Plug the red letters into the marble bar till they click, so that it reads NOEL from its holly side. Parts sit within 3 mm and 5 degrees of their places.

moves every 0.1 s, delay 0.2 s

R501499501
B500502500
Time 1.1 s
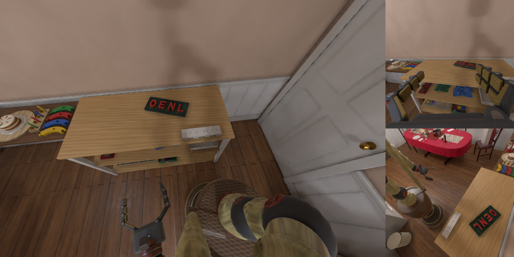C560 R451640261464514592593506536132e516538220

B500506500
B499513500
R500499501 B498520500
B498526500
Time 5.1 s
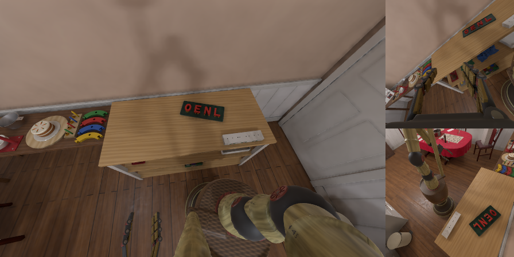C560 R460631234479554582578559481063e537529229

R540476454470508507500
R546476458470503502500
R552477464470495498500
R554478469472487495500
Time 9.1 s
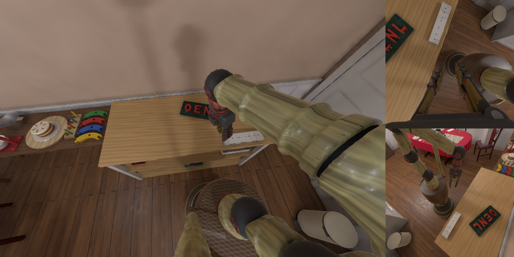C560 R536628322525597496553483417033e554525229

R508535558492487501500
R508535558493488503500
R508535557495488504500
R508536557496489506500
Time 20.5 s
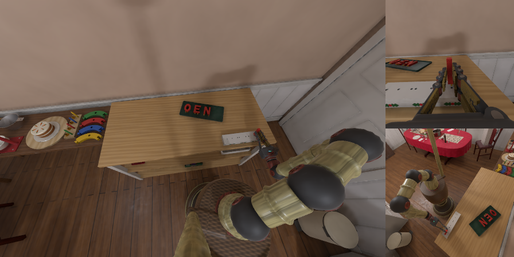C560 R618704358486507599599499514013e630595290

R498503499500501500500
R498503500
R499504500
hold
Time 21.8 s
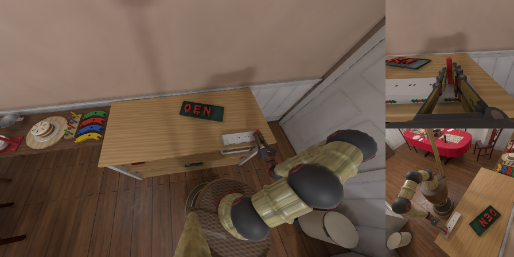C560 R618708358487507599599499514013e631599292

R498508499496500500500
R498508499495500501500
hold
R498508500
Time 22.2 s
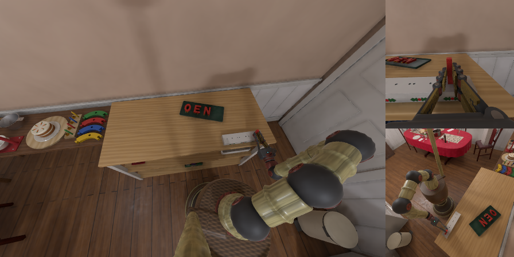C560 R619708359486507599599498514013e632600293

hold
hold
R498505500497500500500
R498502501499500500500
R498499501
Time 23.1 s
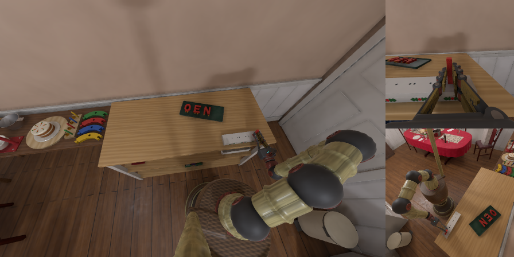C560 R618708358486508599599499514013e631599292

hold
hold
R499498499
hold
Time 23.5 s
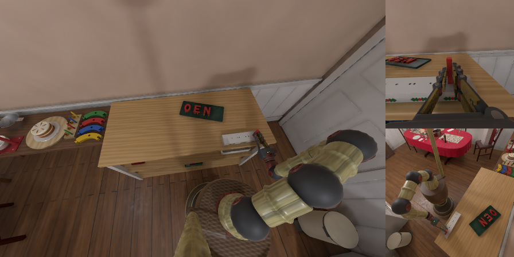C560 R618708358486508599599499514013e631599291

hold
hold
R499498499500500500500
hold
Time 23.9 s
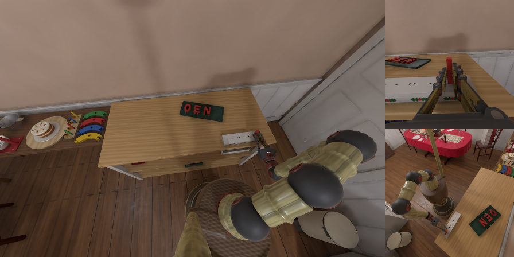C560 R618708358486507599599499514013e631600291

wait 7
R499498499500500500510
R499498499500500500507
hold
hold
hold
hold
hold
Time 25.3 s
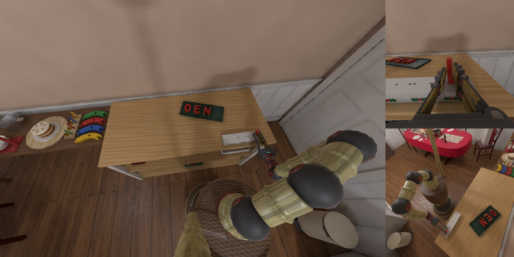C560 R618708358486507599599499514020e631599291

hold
R499497493
R500495487500499499500
R499488482501496496500
R498480482502492492540
R493472483504486486540
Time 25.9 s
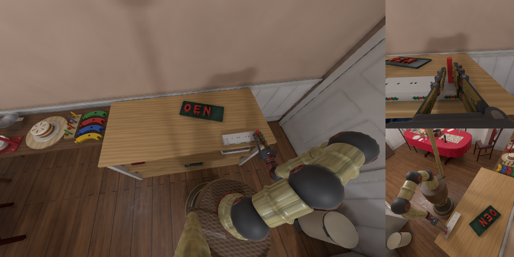C560 R619707354486507599599498515020e633598287

R487468486507481480540
R481467490510476475540
R476470494512472473540
R473474499514470472538
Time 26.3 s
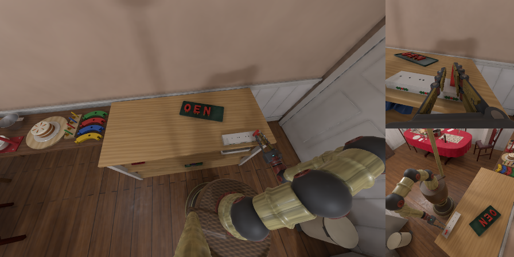C560 R615697348468506594591476533021e632588280

R471479503516470471500
R468483508518470472500
R467486510519470473500
R466489513521470475500
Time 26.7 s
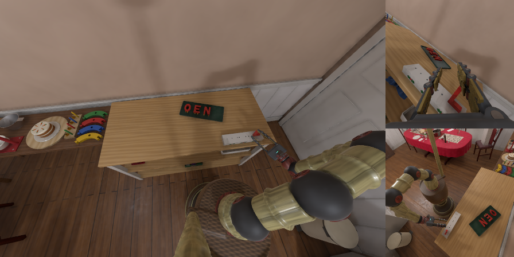C560 R605688348436509576556437554052e626580284

R466491515522470476500
R464495518523470477500
R464496520524470478500
R462498521525469480500
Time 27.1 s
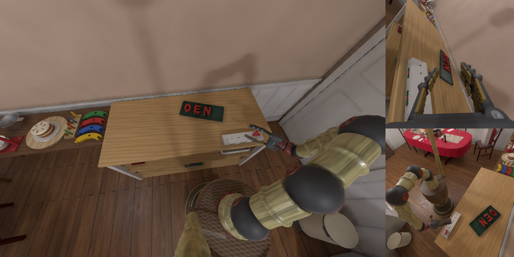C560 R591684354414518548507411545061e616576296

R463499522526469482500
R462501523526469483500
R462502525526469484500
R461504526527468485500
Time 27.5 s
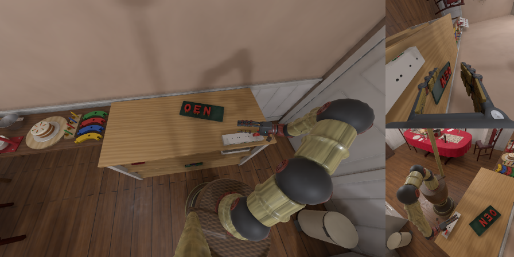C560 R577684362407531517469405505061e603575308

R461505527527467486500
R460506528527467488500
R460506529527467489500
R461508529526466490500
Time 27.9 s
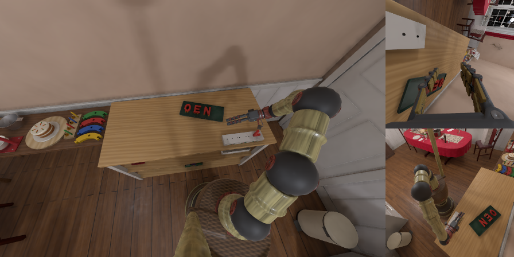C560 R562687373413549490460420454061e588575319

R462509531526465491500
R461510532526464492500
R461511532526463492500
R462511532525463493500
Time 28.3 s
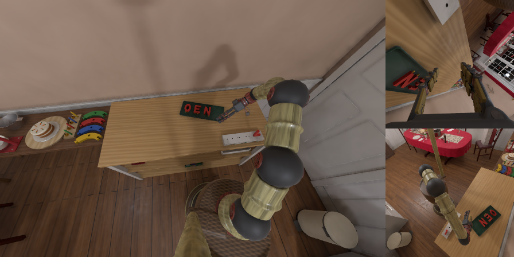C560 R546691386431567472485449415061e571578327

R464512532524462493500
R465513533523462494500
R466514535523461494500
R467515535522461494500
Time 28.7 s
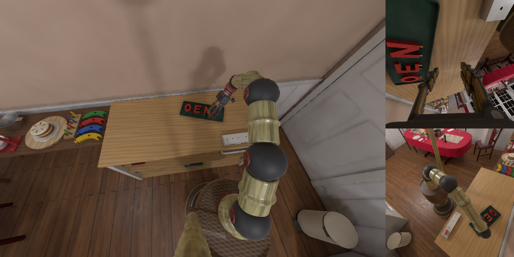C560 R531696399456583467531479407061e554583333

R469516536521460494500
R471517537520460493500
R474519537519461493500
R480517533517466494500
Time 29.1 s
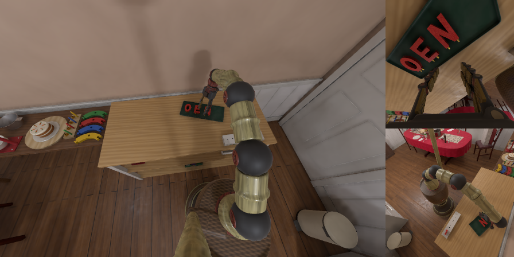C560 R518703414480595475576499435061e539592338

R488516527513473495500
R496513518509482496500
R500512510506490498500
R502507503
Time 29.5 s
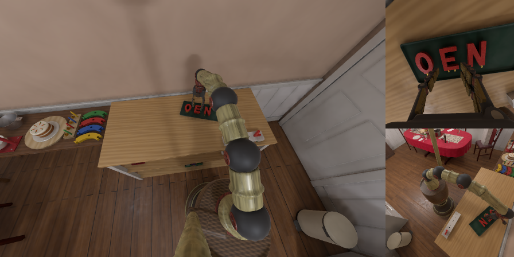C560 R510710428497599489597500475061e531600339

hold
hold
hold
hold
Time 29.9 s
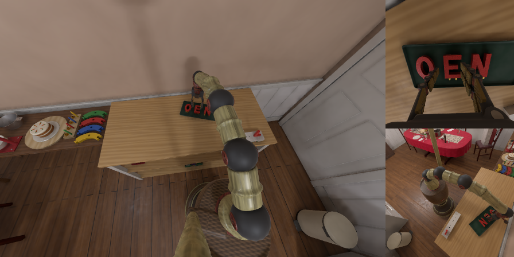C560 R510713429498600493598500481061e530601339

hold
hold
R503498497
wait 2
R501498498
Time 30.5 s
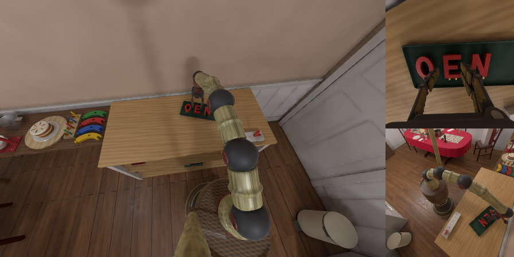C560 R511713429498600493598500480061e530601339

hold
hold
R501502498501500499500
R501507497
R501510497
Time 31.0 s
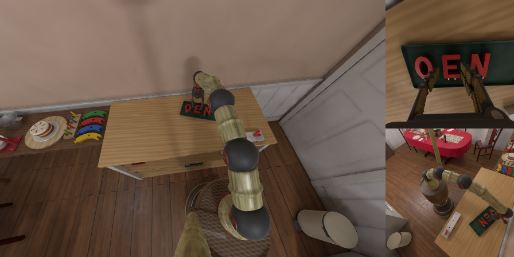C560 R511713429498600493598500480061e530601339

R501510498
R501507499
R501505498
R501501499
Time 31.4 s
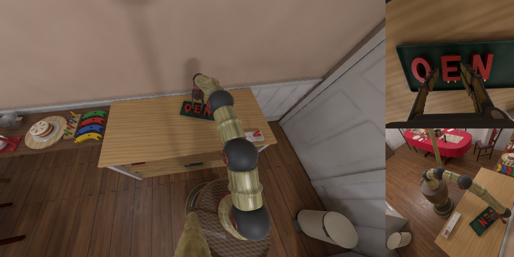C560 R511718429499600493598499480061e530603340

hold
hold
hold
hold
hold
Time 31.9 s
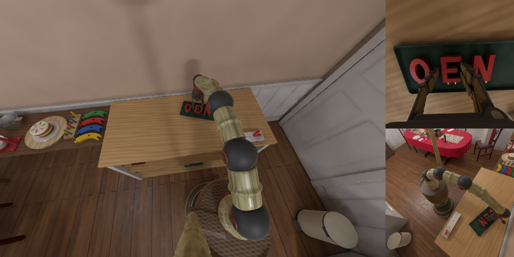C560 R511719429499600493598499480061e530604340

R500497498
hold
hold
hold
R501498499500500500471
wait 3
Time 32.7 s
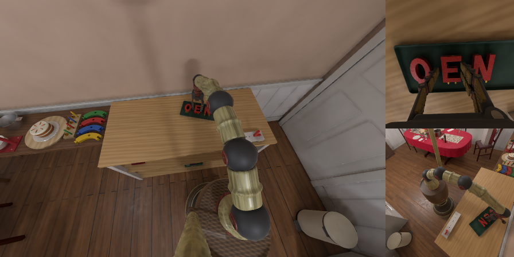C560 R511719429499600493598499480061e530604340

hold
hold
hold
hold
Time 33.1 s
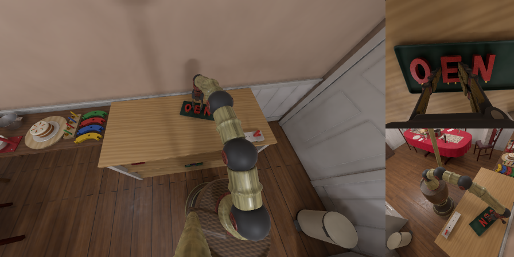C560 R511719429499600493598499480043e530604340

hold
hold
hold
hold
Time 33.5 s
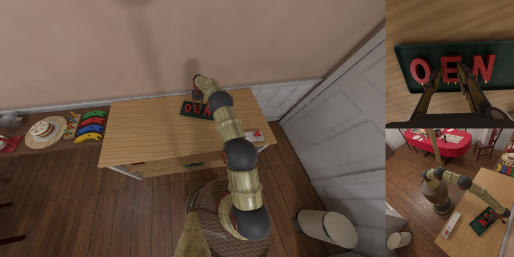C560 R511719429499600493598499480043e530604340

R500491498
R501483498500501500500
R502475498498505501500
R505473497495511503500
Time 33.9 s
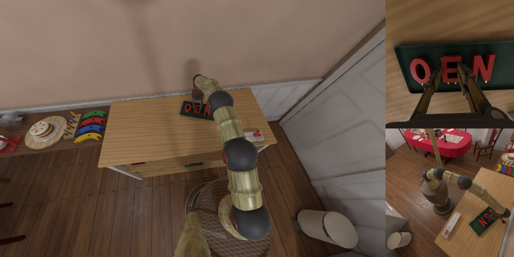C560 R511718428499600493598499480043e530602339

R509473496491519505500
R514474493487526506500
R521473488483533507500
R525471485480538507500
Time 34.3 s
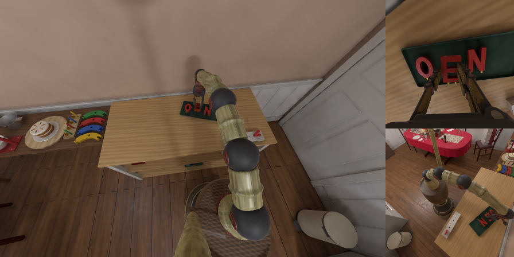C560 R513708428493599486593501462043e535601341

R529472482478540507500
R530474480477540507500
R531477478476540507500
R532478477475539507500
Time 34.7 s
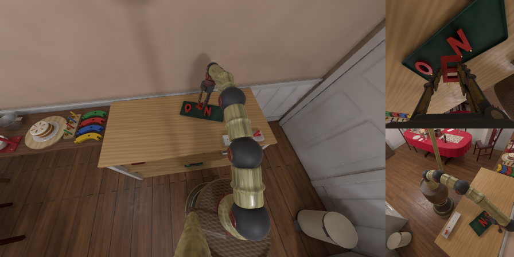C560 R522697422472591469562492422043e548601343

R533480476475539507500
R534482476474538507500
R534483475473537507500
R534484474473536508500
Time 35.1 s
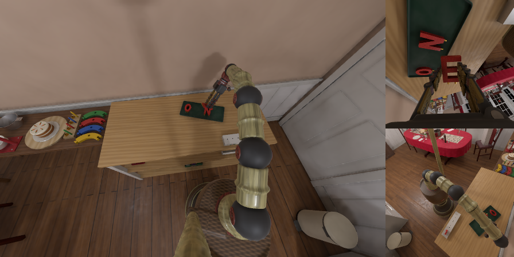C560 R535690414445575464515466407043e564597340

R534486473472536508500
R535486473472535509500
R534488473472534510500
R534489473472533511500
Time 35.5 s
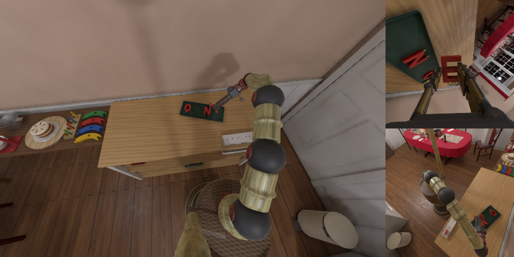C560 R548684404421556474477433429043e579591334

R533491472471532512500
R533492472471531513500
R532493471472530514500
R531494472472530515500
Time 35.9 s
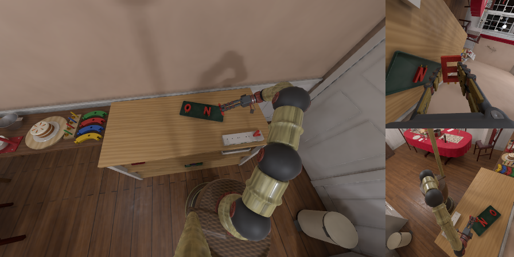C560 R561681394406535497467409475043e593585324

R529496471473529516500
R529497472473529518500
R528498472474529519500
R528500472475528520500
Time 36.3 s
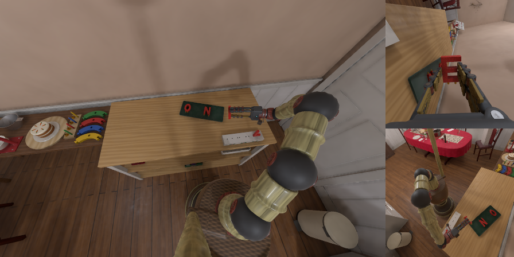C560 R573679383406519527487404523043e604581313

R526502472476528521500
R525504473477528523500
R524506474478528524500
R523508475480528525500
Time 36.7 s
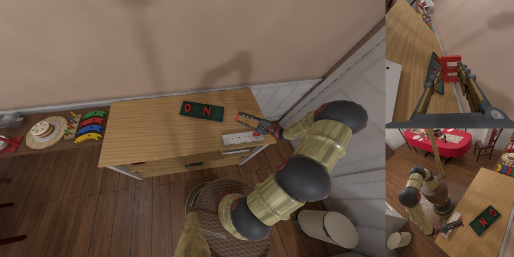C560 R585680372419508559530420552043e613578301

R522512476481528526500
R521516477483528527500
R519521480484528527500
R517526482486528526500
